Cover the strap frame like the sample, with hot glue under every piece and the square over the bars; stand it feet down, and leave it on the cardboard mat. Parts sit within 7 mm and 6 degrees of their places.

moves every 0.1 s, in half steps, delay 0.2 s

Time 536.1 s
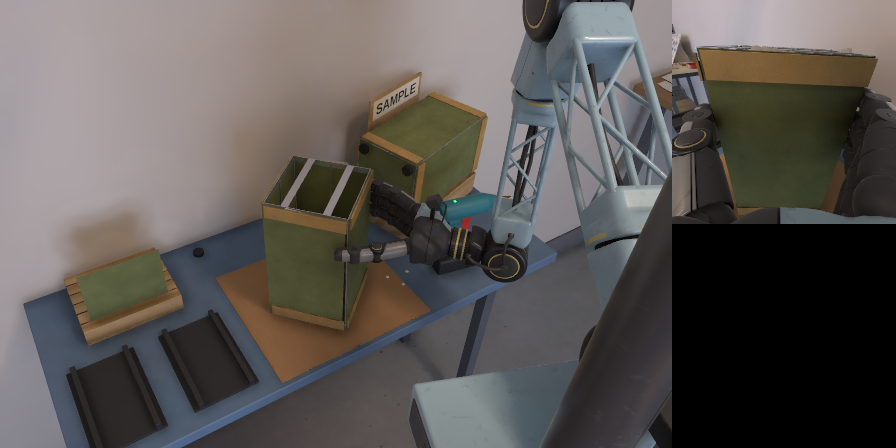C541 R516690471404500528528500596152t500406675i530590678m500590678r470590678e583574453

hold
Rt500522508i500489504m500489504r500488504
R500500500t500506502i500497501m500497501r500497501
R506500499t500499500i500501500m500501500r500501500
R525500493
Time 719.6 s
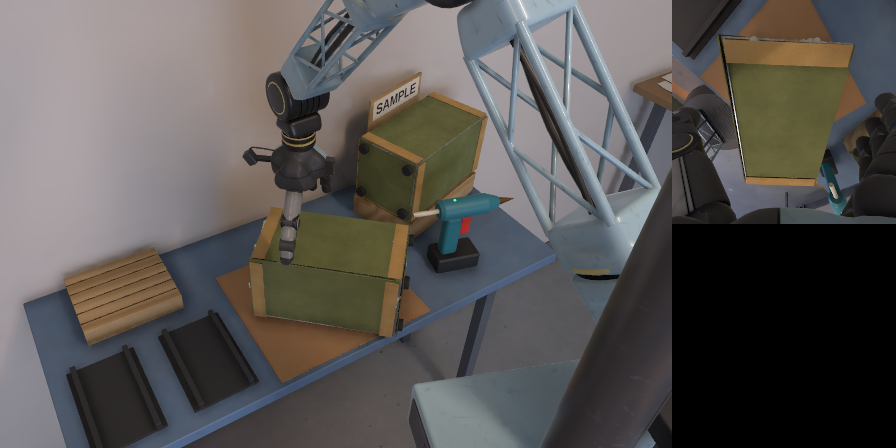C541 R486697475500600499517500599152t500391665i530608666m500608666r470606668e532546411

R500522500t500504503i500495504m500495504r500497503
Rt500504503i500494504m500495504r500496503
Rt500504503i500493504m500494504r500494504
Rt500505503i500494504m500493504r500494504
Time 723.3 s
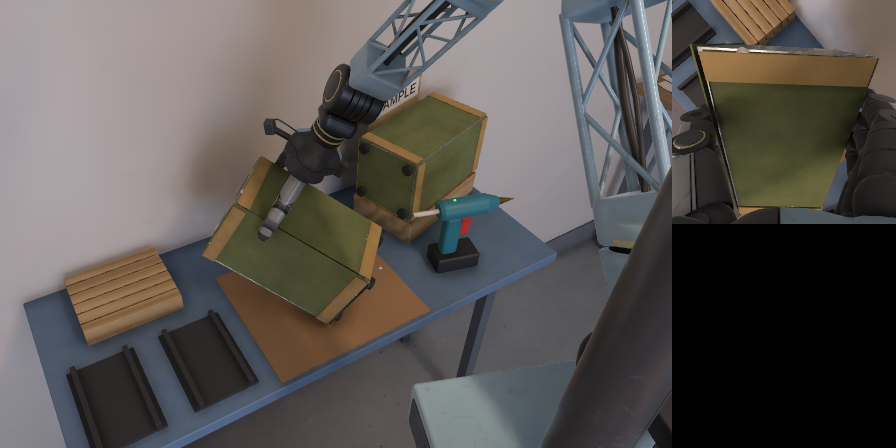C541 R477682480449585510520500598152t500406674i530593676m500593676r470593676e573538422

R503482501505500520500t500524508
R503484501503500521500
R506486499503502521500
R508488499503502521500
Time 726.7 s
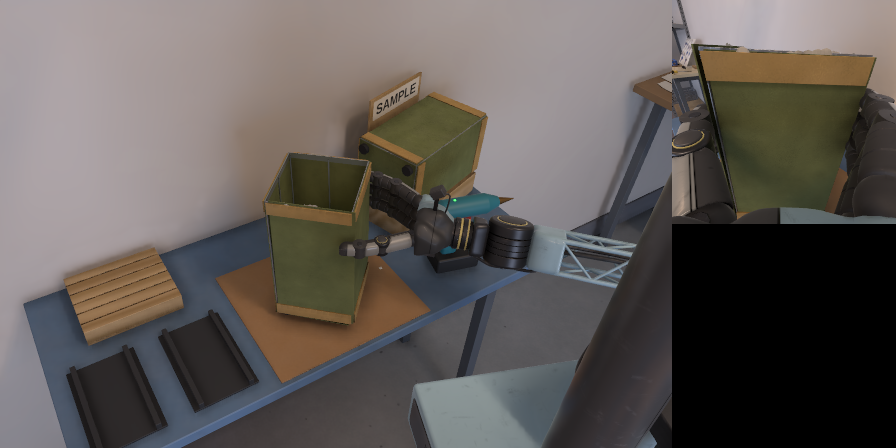C541 R516686471403499523523500597152t500405674i530592677m500593676r470593676e689677409

R541496488m500500499e529478467
R563476485t500500499i500501500m500501500r500501500e544458452
R571454483t500499500i500500499m500501499r500500499
R563426485t500498499i500501499m500502499r500502498
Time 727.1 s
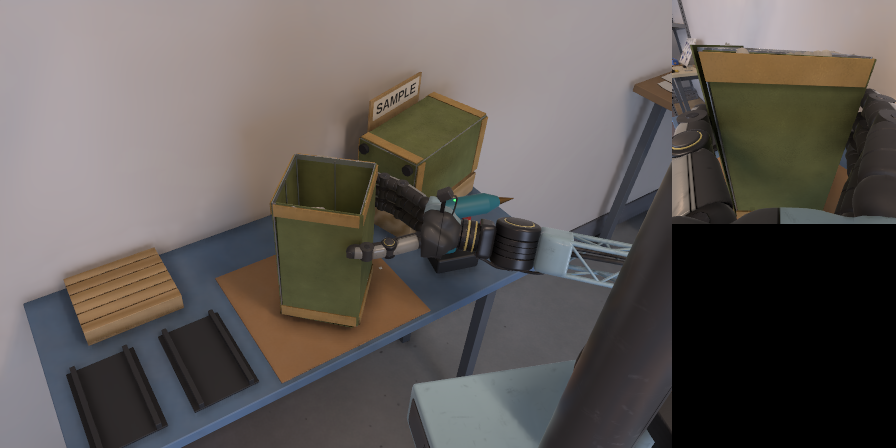C541 R523685470403499523523500597152t500404673i530595676m500594675r470595676e695672402

R552402488t500494497i500506496m500506496r500506496
R550390489t500492495i500509494m500509494r500509494
R549394487m500507496r500507496
R531434490
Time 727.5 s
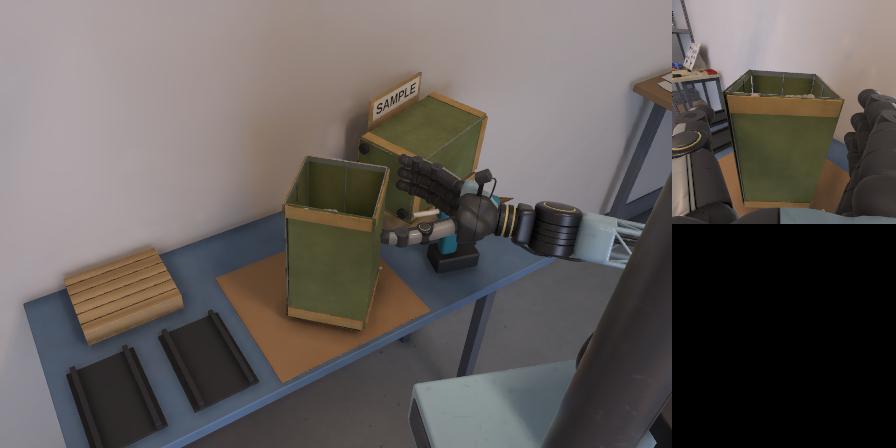C541 R535671467403500523523500597152t500402672i530596675m500596674r470597674e703659395

R508478499i500502499
hold
Rt500499500
R500500500
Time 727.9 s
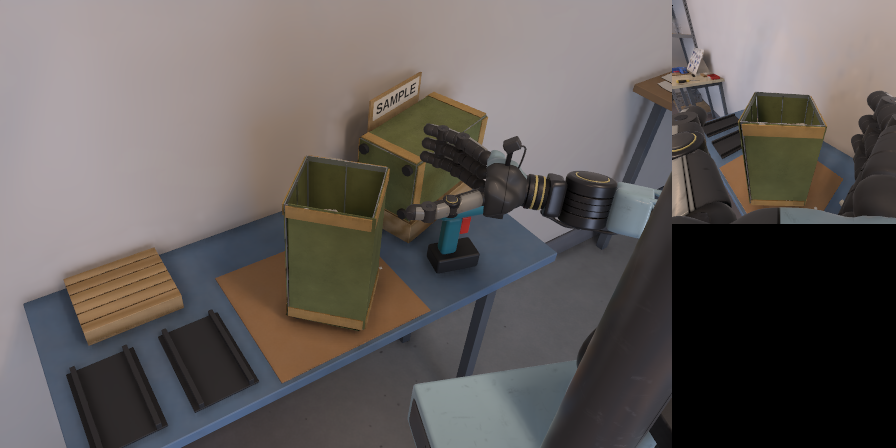C541 R542656465403500523523500597152t500395668i530603670m500603670r470604670e707646389

hold
hold
hold
R500500500
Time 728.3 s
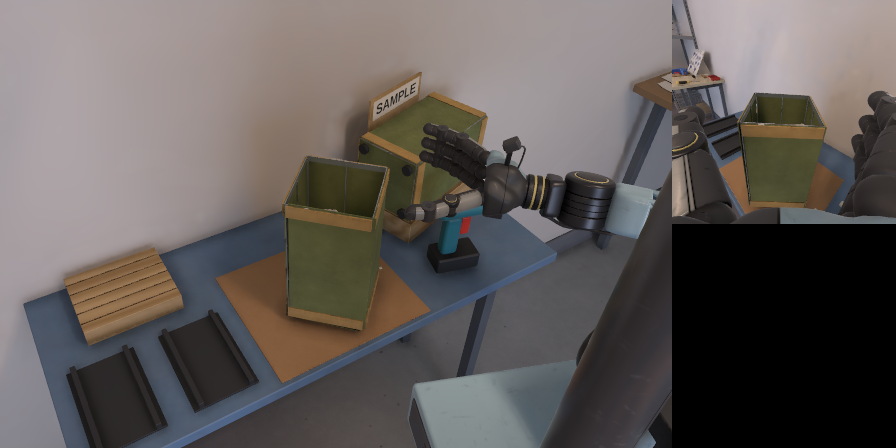C541 R542656465403499523523500597152t500394668i530603670m500603670r470604670e707646389

hold
hold
hold
hold
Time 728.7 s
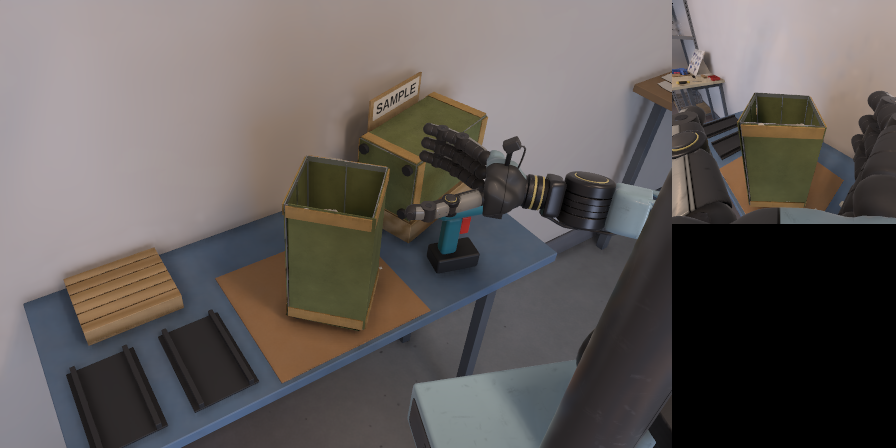C541 R542656465403499523523500597152t500394668i530603670m500603670r470604670e707646389

hold
hold
hold
hold
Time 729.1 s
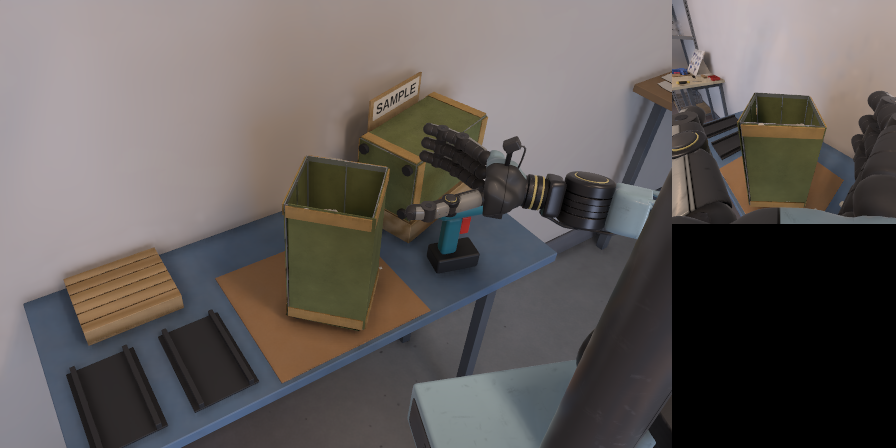C541 R542656465403499523523500597152t500394668i530603670m500603670r470604670e707646389

done
